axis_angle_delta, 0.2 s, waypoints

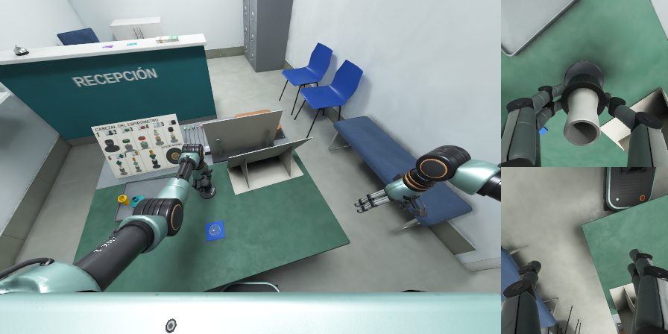R 379 -449 288, 0 0 -100, 0 100 0, 126, tips 0 -75 146, 12 74 147, -12 74 147. L 604 231 86, 0 0 -100, 89 -46 0, 50, tips 0 34 145, 12 -34 146, -12 -33 146. Base. Head 0 52. Camera 126 -3 835, 62 0 -79, 0 -100 0

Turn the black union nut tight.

right position: 0.2 0.1 0.0; rotation: -0.99 0.11 0.11 0.1
left position: -0.6 -0.2 -1.0; rotation: 0.00 0.02 -1.00 24.0; gripper: 3.5; thumb: 0.0 -3.4 -1.2; index: 0.0 2.7 -0.7; middle: 0.0 2.7 -0.7
base: 0.0 0.0 0.0
